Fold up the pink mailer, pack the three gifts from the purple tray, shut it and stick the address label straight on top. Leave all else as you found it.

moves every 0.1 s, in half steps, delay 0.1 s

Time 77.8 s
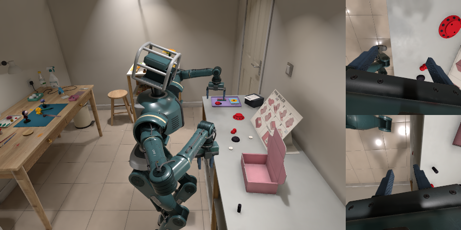C529 R533684451501600500599499514045e488641392 L575684639500600500596500473110e504642657

B489536486
B489537485
B489538485
B489539485
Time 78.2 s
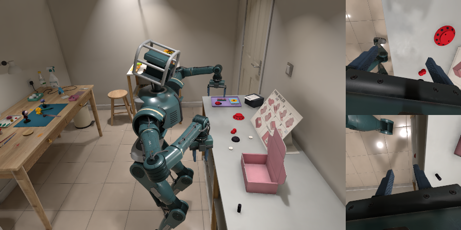C529 R529683465501600500600499510045e481641408 L579684650500600500595500469110e508642671

B488540485
B488540484
B488540484
B489539484
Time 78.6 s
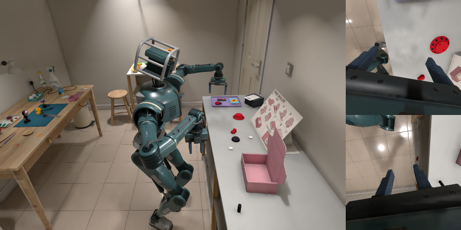C529 R525683480501600500600499505045e474641425 L583684663500600500594500465110e514642687

B489539485
B489538485
B489537485
B489536486
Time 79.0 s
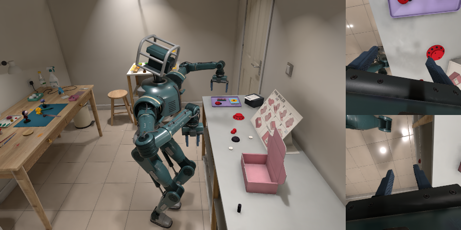C529 R521684495501600500600499500045e468641443 L588684675500600500592500460110e520642703

B489535487
B490533487
B491531487
B492529488
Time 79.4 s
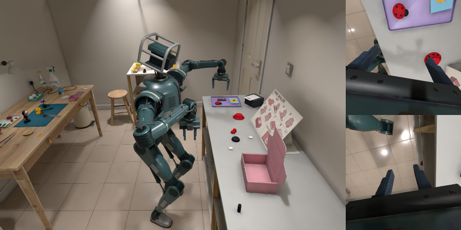C529 R519683509501600500600499496045e463641459 L593684686500600500590500457110e526642716

B492527490
B492524491
B493521492
B495519492
